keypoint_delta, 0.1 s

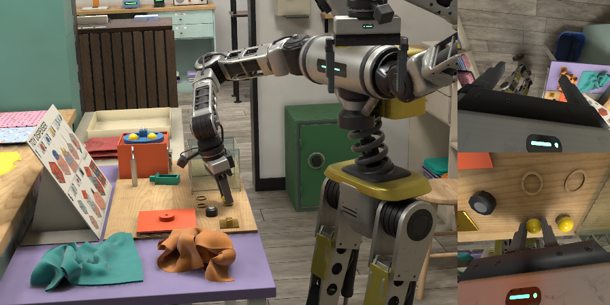R -29 664 1912, 25 97 7, -28 0 96, 30. L 234 253 1307, 0 100 0, -100 0 7, 110. Base. Camera 697, -1 27 96, 100 4 0

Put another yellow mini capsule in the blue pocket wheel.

R500498500499500504501500496 B500500500
